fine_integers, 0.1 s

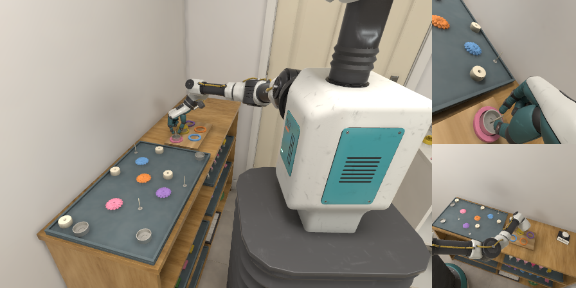R 399 -648 68, 10 5 -99, 94 31 11, 5, tips 15 33 124, 15 61 125, 6 44 74, -10 40 66, -21 39 59. Base. Camera 234 415 650, -3 -85 -52, -100 1 4
39923,-64807,6813,18094,25016,1439,452,1472,3260,12401,1546,6072,12538,638,4350,7445,-973,4022,6603,-2119,3909,5938,0,0,0

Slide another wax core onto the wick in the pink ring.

39921,-64170,8861,17730,25335,1401,1539,1472,2210,12401,1446,7172,12538,634,4347,7452,-978,4027,6540,-2096,3911,5942,2,4,1
